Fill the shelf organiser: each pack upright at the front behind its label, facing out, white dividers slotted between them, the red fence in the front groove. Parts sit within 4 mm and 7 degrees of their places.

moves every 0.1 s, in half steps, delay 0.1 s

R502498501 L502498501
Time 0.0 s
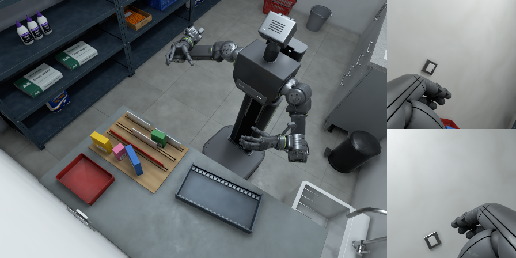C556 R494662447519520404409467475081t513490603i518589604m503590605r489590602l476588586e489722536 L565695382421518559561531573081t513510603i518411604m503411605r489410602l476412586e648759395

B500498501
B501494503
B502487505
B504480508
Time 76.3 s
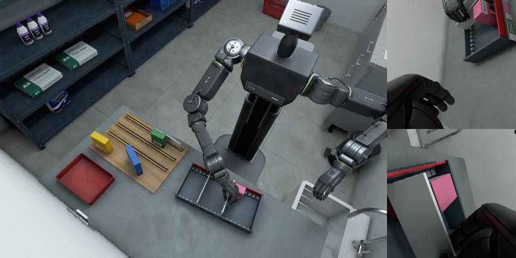C556 R551756333487588454596499471000t512531604i517544606m504543605r489542602l477540592e512710429 L643723332514586452595502532065t512500605i518422605m503422606r490422602l477421590e717682406

R501524503
R500524504
R500522504
R499520502
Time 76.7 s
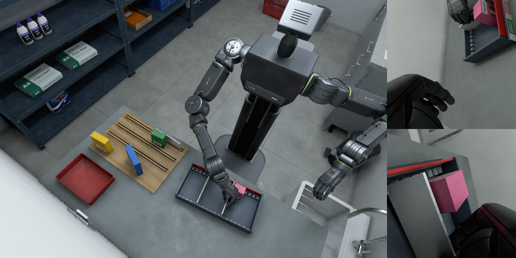C556 R551761333487588454596499471000t512531604i517544606m504543605r489542602l477540592e514712428 L643723332514586452595502532065t512500605i518422605m503422606r490422602l477421590e717682406

R499514502
hold
hold
hold
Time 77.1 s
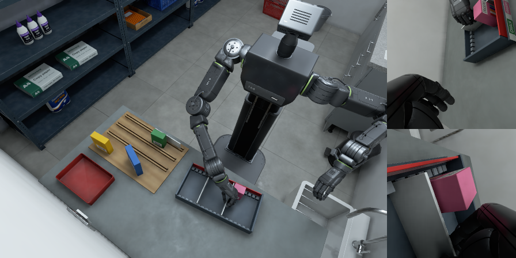C556 R551763333487588454596499471000t512531604i517544606m504543605r489542602l477540592e515713428 L643723332514586452595502532065t512500605i518422605m503422606r490422602l477421590e717682406

Rt500506498i500497499m500498499r500499500
Rt501500500i500499500m500499500r501500500
Rt500499500i500501500m500501500r500501500l500501500
Rt500499500i500502500m500502500r500502500l500502500
Rt500498500i500503500m500503500r499503500l500503500
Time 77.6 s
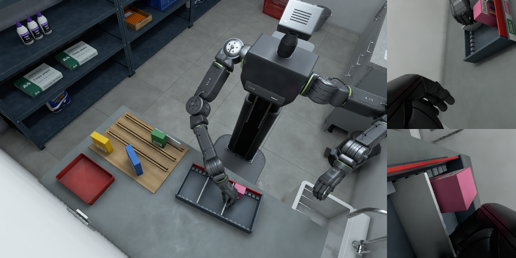C556 R551763333487588454596499471002t512530605i518545606m503543605r490542602l477540592e515713428 L643723332514586452595502532065t512500605i518422605m503422606r490422602l477421590e717682406

Rt500497500i500503500m500503500r500504500l500504500
Rt500495500i500506500m500507500r500507500l500508500
Rt500498500r500508500l499508500
Rr500506500l500505500
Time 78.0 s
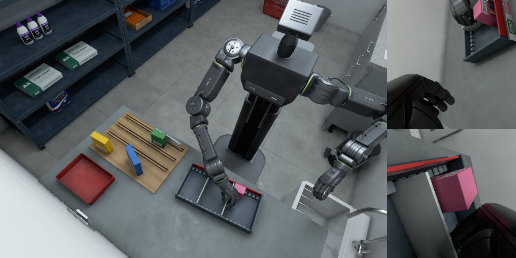C556 R551763333487588454596499471008t512527605i518548606m503547605r489546602l477545591e516713428 L643723332514586452595502532065t512500605i518422605m503422606r490422602l477421590e717682406

Rl500506500
hold
Ri500500499
R501490503
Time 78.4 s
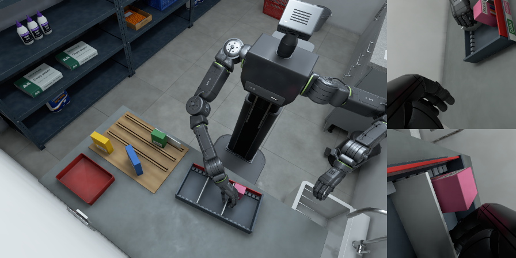C556 R551763333487588454596499471013t512526605i518552606m503552605r489552602l477552591e516713428 L643723332514586452595502532065t512500605i518422605m503422606r490422602l477421590e717682406

R501474503
R494452508501502498500
R483432518504508497500
R466428534511518497500t500495500i500506500m500506500r500506500l500506500
